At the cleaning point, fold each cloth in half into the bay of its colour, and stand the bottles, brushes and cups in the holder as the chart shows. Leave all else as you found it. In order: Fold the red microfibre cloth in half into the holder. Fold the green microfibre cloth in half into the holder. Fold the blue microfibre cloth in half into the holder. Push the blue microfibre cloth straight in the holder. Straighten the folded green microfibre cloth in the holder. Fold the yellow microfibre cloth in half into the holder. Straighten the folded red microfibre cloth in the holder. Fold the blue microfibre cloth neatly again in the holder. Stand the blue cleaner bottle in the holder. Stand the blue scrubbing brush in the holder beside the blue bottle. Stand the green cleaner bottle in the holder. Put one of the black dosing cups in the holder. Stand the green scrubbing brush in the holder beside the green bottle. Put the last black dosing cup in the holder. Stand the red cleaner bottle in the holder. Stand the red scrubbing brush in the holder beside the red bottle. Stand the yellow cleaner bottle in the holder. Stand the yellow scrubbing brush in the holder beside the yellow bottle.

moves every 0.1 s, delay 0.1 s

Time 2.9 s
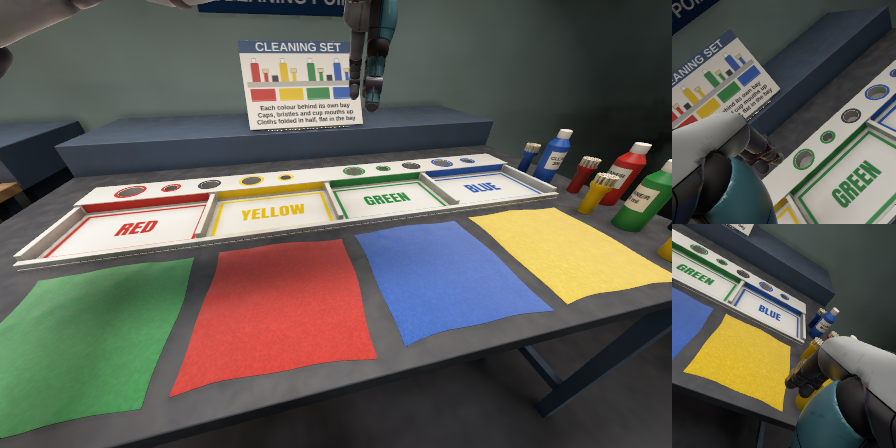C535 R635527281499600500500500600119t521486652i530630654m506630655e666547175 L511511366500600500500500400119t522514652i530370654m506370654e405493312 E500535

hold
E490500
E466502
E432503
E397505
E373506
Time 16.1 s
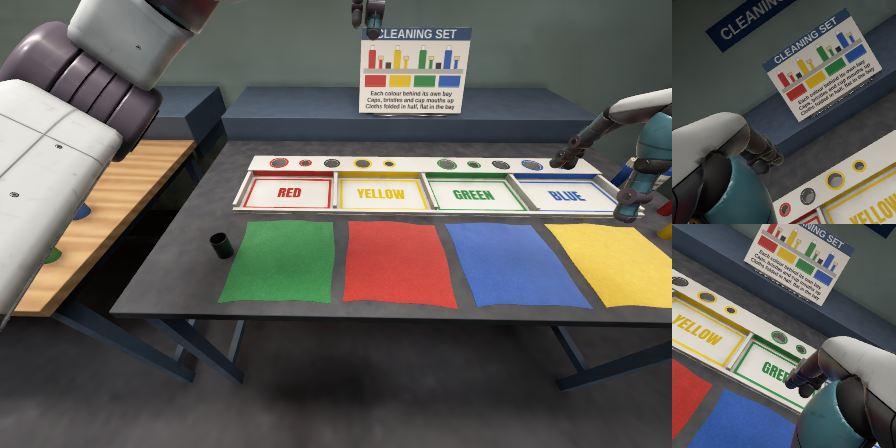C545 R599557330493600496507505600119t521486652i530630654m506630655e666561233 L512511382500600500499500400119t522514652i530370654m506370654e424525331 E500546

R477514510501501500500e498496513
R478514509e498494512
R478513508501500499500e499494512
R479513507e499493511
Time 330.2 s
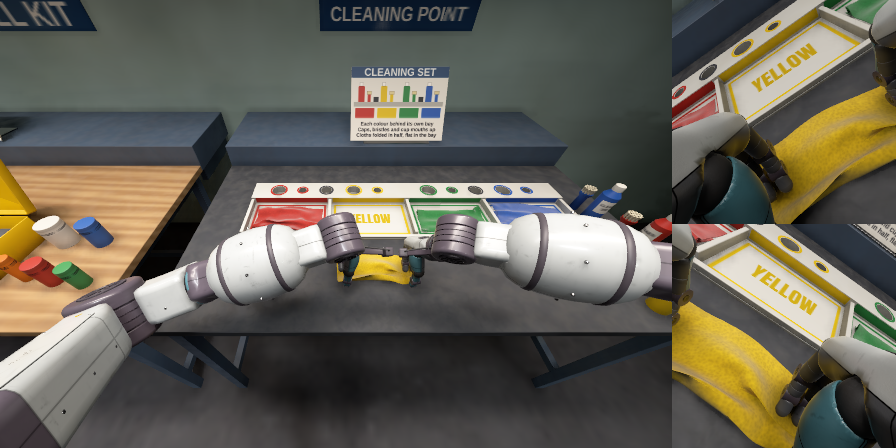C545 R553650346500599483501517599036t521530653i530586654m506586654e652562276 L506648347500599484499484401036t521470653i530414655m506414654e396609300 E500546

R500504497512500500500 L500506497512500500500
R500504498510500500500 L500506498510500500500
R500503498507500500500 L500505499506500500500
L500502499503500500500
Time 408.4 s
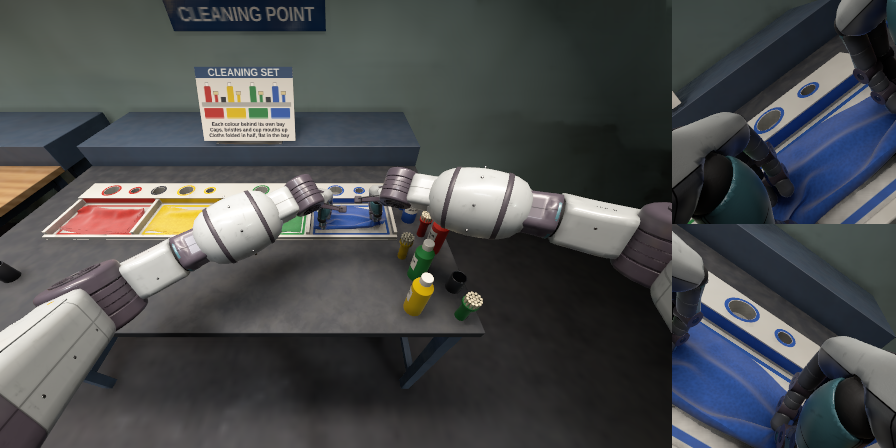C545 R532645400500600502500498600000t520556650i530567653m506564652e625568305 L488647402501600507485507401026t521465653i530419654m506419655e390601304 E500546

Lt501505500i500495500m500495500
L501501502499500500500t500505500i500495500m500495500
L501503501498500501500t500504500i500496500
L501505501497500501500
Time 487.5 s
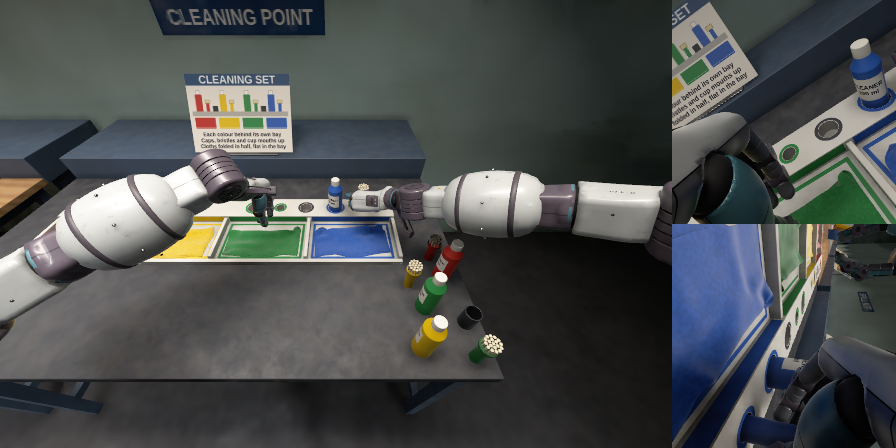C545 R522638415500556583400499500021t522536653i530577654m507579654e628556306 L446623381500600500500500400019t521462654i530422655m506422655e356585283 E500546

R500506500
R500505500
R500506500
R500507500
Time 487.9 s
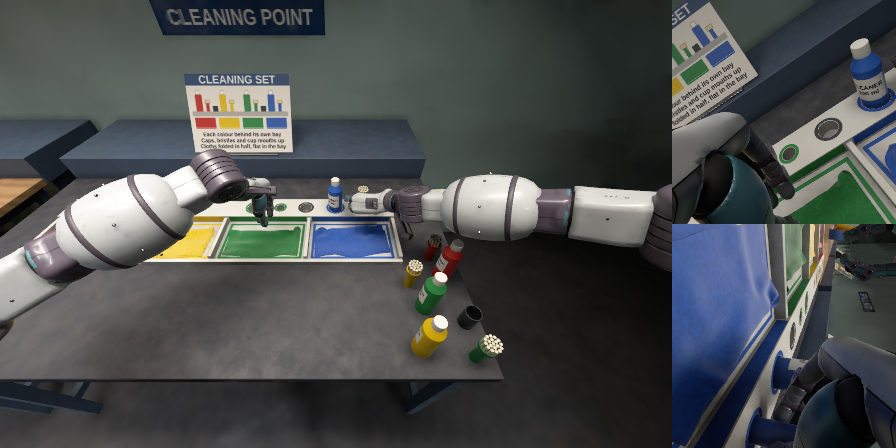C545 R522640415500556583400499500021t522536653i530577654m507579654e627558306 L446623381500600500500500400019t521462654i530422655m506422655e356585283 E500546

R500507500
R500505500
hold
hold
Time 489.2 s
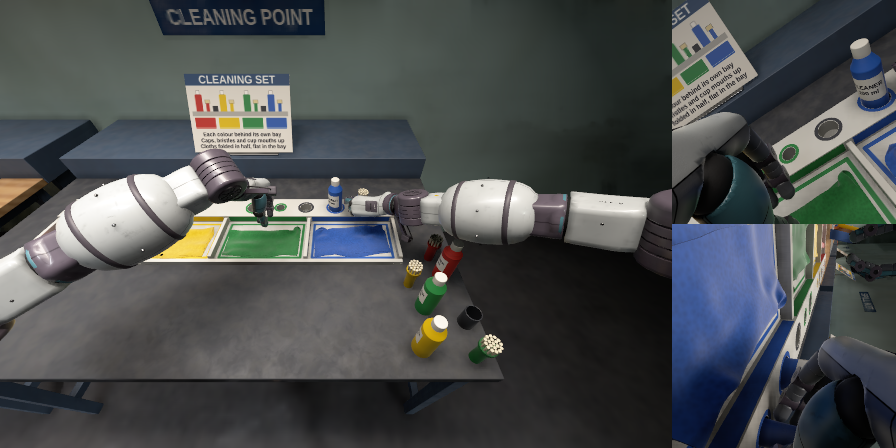C545 R522643415500555583400499500026t522534653i530580654m507581655e627561306 L446623381500600500500500400019t521462654i530422655m506422655e356585283 E500546

Rt500489500i500511500m500511500
R500501500t500491500i500510500m499509500
hold
hold
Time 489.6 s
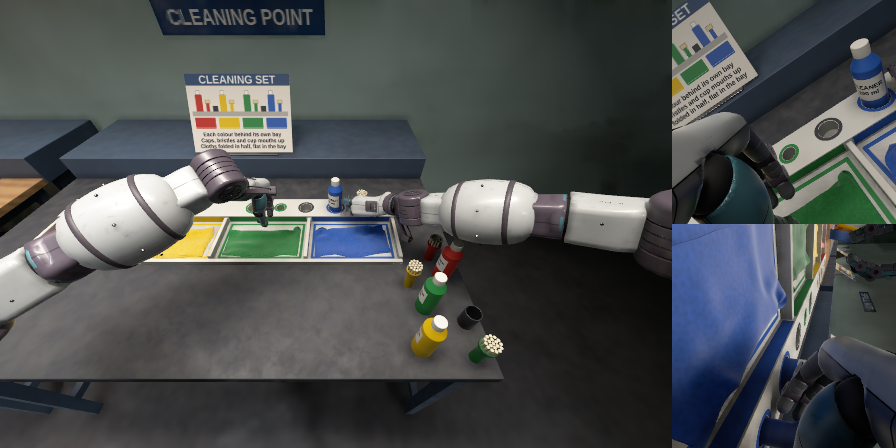C545 R522643415500555583400499500049t522523653i530592654m506593655e627561306 L446623381500600500500500400019t521462654i530422655m506422655e356585283 E500546

hold
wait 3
R500495493 L495499498
R500490486 L489498496500499500500
R500485479e511484494 L479495493500498500500
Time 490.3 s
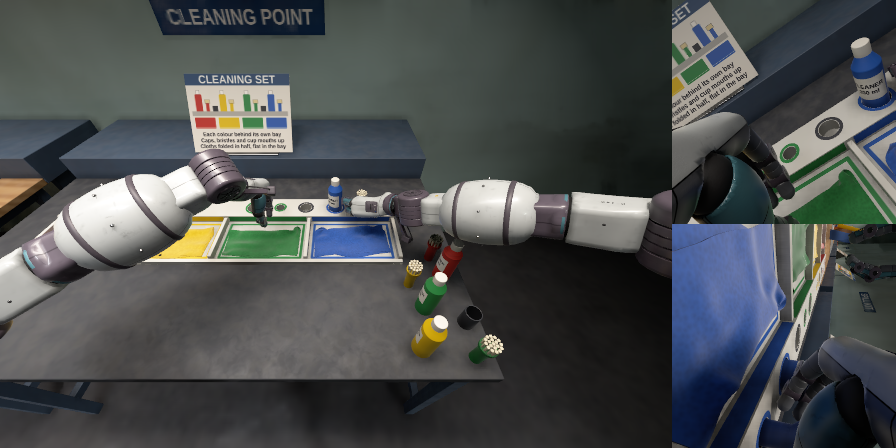C545 R522642413500556583400499500052t522522653i530594654m506594655e627561305 L444623381500600500500500400019t521462654i530422655m506422655e356584282 E500546

R500484475e512482493 L471494490500497500500
R500483475e512485492 L464493489500496500500
R501486477499500500500e511486492 L462495489500496500500
R501487482495501500500e505477499 L462495488500496500500
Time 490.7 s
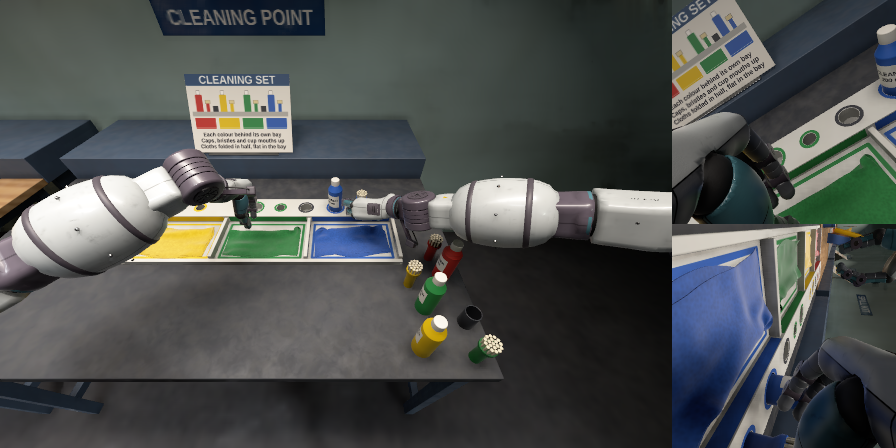C545 R522636404500555583400499500052t522522653i530594654m506594655e633555302 L433621377500600500505500400019t521462654i530422655m506422655e349581276 E500546

R501488485490502500500 L461497488500497500500
R501490486487503500500 L460498487500497500500
R501490487487504501500 L460498487500497500500
R501491486487504501500 L461499486500496500500
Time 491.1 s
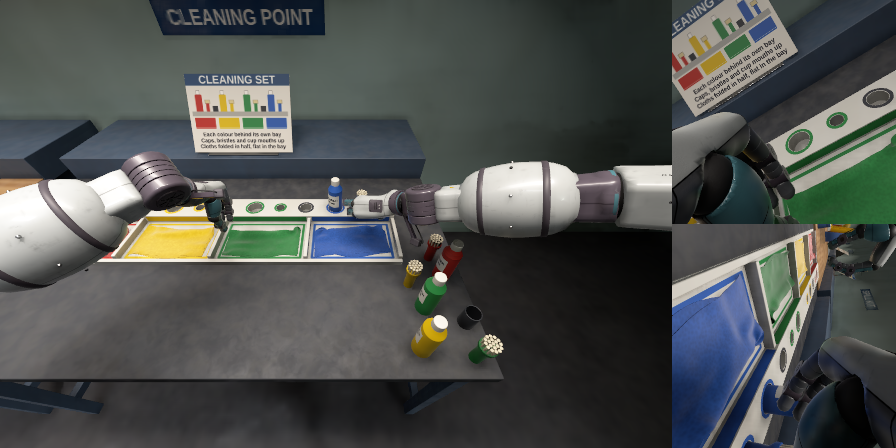C545 R523632397502565576400499503052t522522653i530594654m506594655e634543303 L417619372500600500509500400019t521462654i530422655m506422655e340574264 E500546

R502491487487504500500 L461499487500496500500
R502490488487504500500 L461499487499496500500
R502491488487504500500 L460499488499497500500
R501491487487503501500 L460499487500497500500
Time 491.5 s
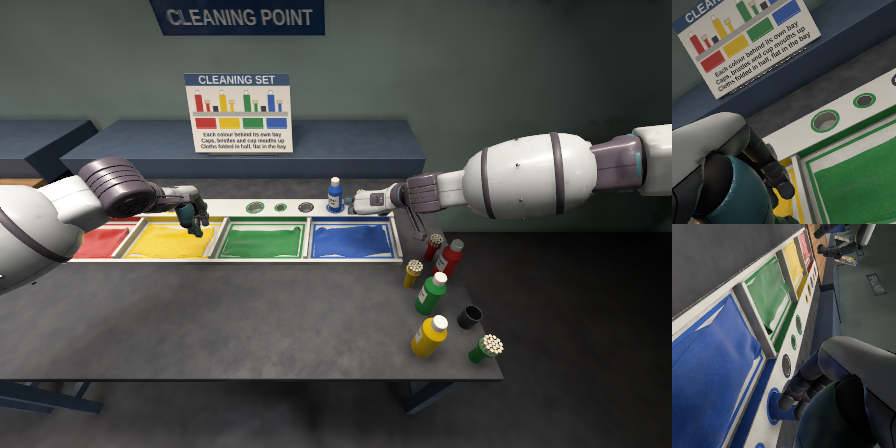C545 R524628392505577564400499509052t522522653i530594654m506594655e630527305 L401619367500600500514500401019t521462654i530422655m506422655e333565252 E500546

R502490487487503501500 L461499487500496500500t500501500i500499500m500499500
R502489487487503500500 L461499486500496500500
R503489487488503500500i500501500m500501500 L463499487500496500500
R502490488490503500500t500499500 L469500489t500502500i500498500m500498500
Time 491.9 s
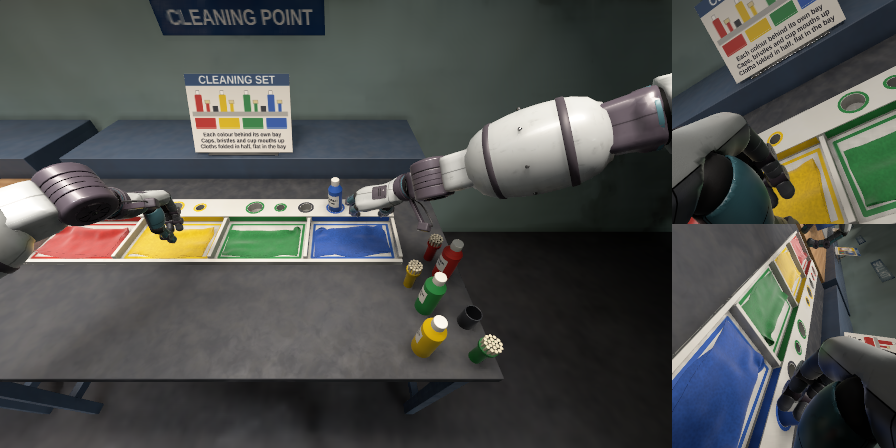C545 R525625386507586550401500513052t522522653i530594654m506594655e623509307 L385618362500600500519500402021t521463654i530421655m506421655e328555241 E500546

R502493490492502500500e483469500 L477500491500498500500
R502493492494501500500e491481498 L481500493500498500500
R503494493494500501500e497489497 L482500493500498500500m500501500
R503493491494500501500t500499500i500501500m500501500e501491495 L481500493500498500500t500502500i500498500m500498500
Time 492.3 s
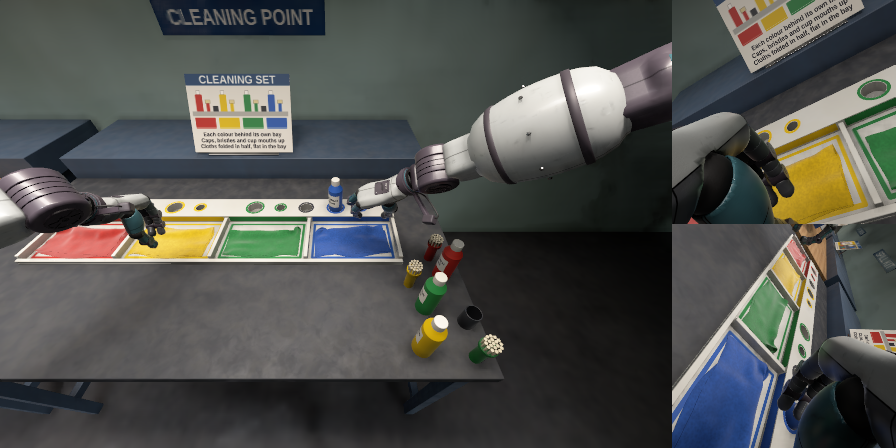C545 R526621381507591541401500516054t522521653i530595654m505595655e618497307 L376619358500600500522500402024t521464654i530420655m506419655e326547233 E500546

R502491490494501501500e506494493 L479499492500498500500
R502491489494501501500e512503492 L478501491500498500500
R502490488494501501500t500499500i500501500m500501500e523516489 L475500490500498500500
R503488485492501501500e532525485 L470500488500497500500t501502500i500498500m500498500
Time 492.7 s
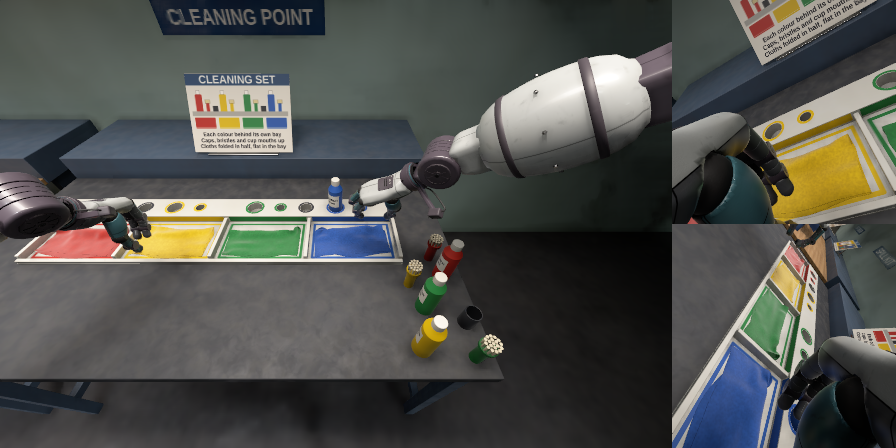C545 R527618378506594535401500517055t522520653i530596654m505596655e620495304 L367619355500600500525500403028t521466654i530418655m506418655e325541228 E500546

R505486483490501501500t500499500i500501500m500501500e533530484 L465499486500496500500
R506484482490501502500i500501500e531529483 L462499485500496500500t500503500i500497500m500497500
R506484482490501502500t500498500i500502500m500501500e527527484 L461500485500496500500t500501500i500499500m500499500
R506485483490501502500e523523486 L461500485500496500500t500503500i500497500m500497500e502481484
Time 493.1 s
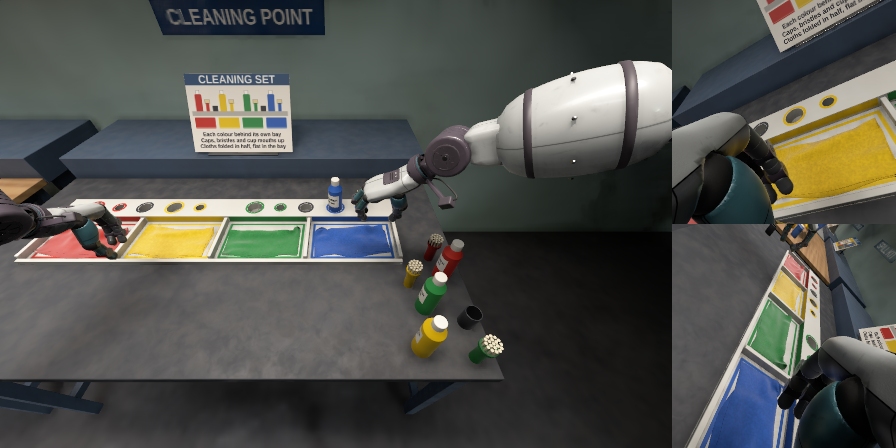C545 R529613370504597523402500518057t522520653i530597654m505597655e632505298 L353618350500600500529500404033t521468654i530416655m506415655e325531221 E500546

R507488481490501502500m500502500e519519486 L461502484499496500500t500502500i500499500m500499500
R511490479492501502500e517512484 L461502485500497500500t500504500i500496500m500497500
R515492476494501501500t500499500i500501500e518505480 L462501485500497501500t500501500i500499500m500499500
R519495473495501500500e524513475 L462502484500496501500t500504500i500496500m500496500
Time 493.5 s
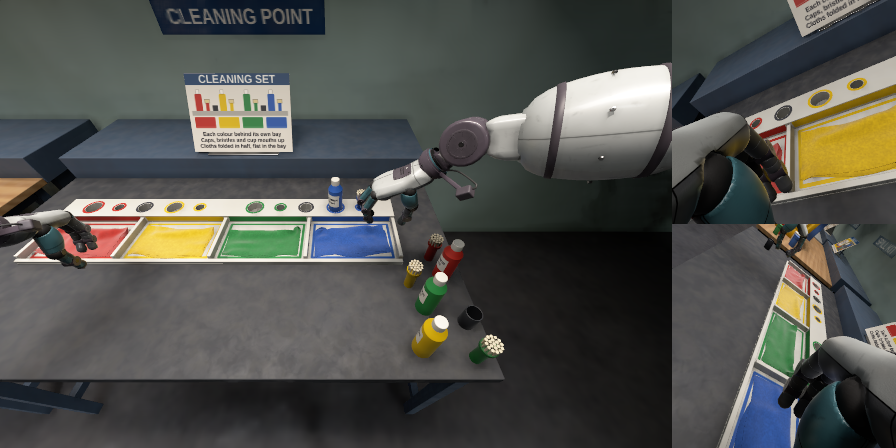C545 R532607361502599511402500519060t522518653i530598654m505599655e640511291 L337618343500600500534500406038t521471654i530413655m506413655e326523214 E500546

R521496471496501500500t500498500i500502500m500501500e527519471 L462502484500496500500t500501500i500499500m500499500
R524498470497501501500i500501500e526517468 L461503484500496500500t500504500i500496500m500496500
R524500469497500501500t500498500i500501500m500502500e524511467 L462504485500496500500t500501500i500499500m500499500
R524499469497500500500i500501500e522508466 L462503485500496500500t500504500i500496500m500496500
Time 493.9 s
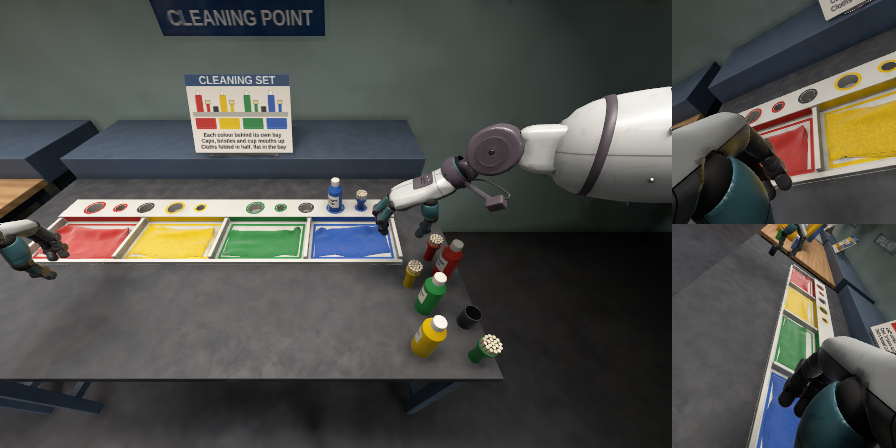C545 R541607350501600506402500521063t522516653i530599654m505599655e650518280 L322620338500600500539500408043t521473654i530410655m506410655e326518210 E500546

R524500469497501500500e521509466 L462504484500497500500t500501500i500499500m500499500
R524499469497501500500t500499500i500501500 L462504484500497500500t500505500i500496500m500496500
R525500469497500500500t500499500i500502500m500501500 L462504484499496501500t500501500i500499500m500499500
R524498470497500500500 L462502485500496501500t500505500i500496500m500496500
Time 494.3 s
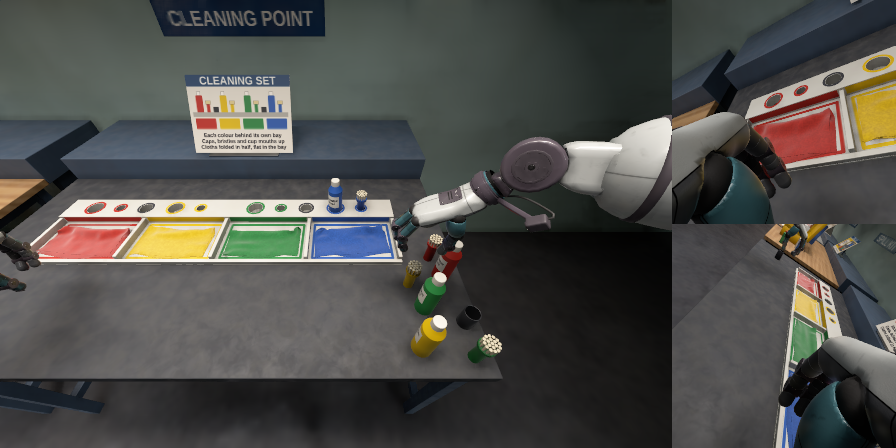C545 R550607337501600503402500521065t521515653i530600654m505601655e659523266 L307622332501600500543500410050t521477654i530407655m506407655e327514208 E500546

R523499472t500498500m500501500 L465502486500497500500t501501500i500499500m500499500
R518499477498501500500 L471502488500497500500t501504500i500496500m500496500
R512499484498500500500t500499500 L480502492t500504500
R506500493 L490501497
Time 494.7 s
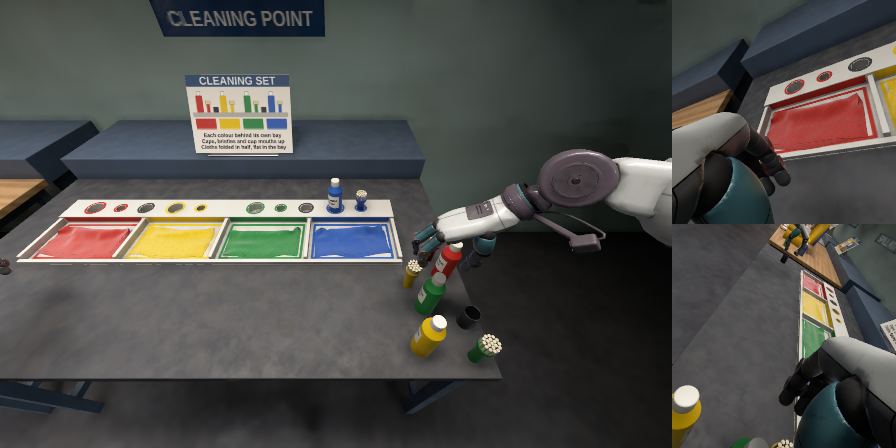C545 R558607327500600501402500522067t521514653i530602654m505602655e665529250 L294623327500600500547500412055t521480654i530404655m506404655e328512207 E500546

Lt500502500
hold
hold
hold
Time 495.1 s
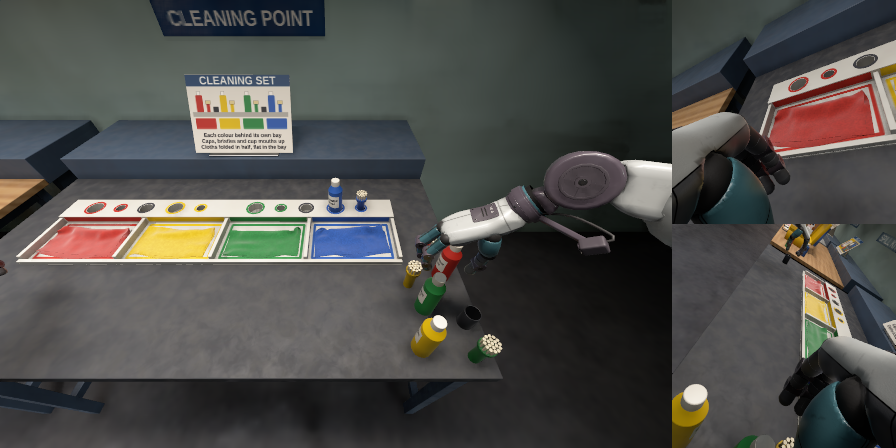C545 R559607325500600500402500521067t521514653i530602654m505602655e666529248 L292623326500600500547500412060t521482654i530402655m506402655e328512207 E500546

hold
R502500500 B500502500
R504500500 B500504500
R505500500 B500506500
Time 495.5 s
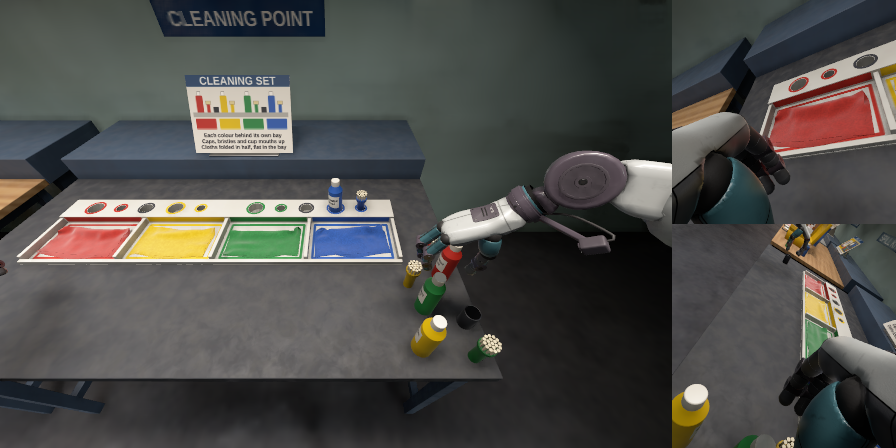C545 R560607326500600500402500521067t521514653i530602654m505602655e666529248 L292623326500600500547500412060t521482654i530402655m506402655e328512207 E500546

R506499500 B500507500
R508499500 B500508500
R510500500 B500510500
R511500500 B500511500
